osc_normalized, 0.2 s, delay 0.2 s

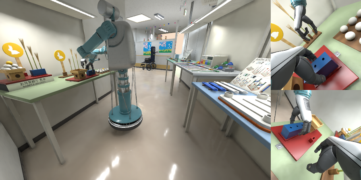R 563 -238 844, 0 0 -100, 18 98 0, 30, tips 15 15 124, 15 77 126, 7 43 74. L 441 -128 806, 0 -1 -100, -94 34 0, 56, tips 15 -11 124, 21 -82 125, 4 -82 125. Base. Camera -155 1148 1036, 1 -93 -37, -100 -1 -1

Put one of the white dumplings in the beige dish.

[-0.085, -0.025, -0.011, 0.000, 0.000, -0.006, 0.41, 0.000, 0.000, 0.000, 0.000, 0.000, 0.000, 0.000, 0.000, 0.000, 0.002, 0.007, 0.096, 0.000, 0.000, 0.000, -0.18, 0.000, 0.000, 0.000, 0.000, 0.000, 0.000, 0.000, 0.000, 0.000, 0.000, 0.000, 0.000]
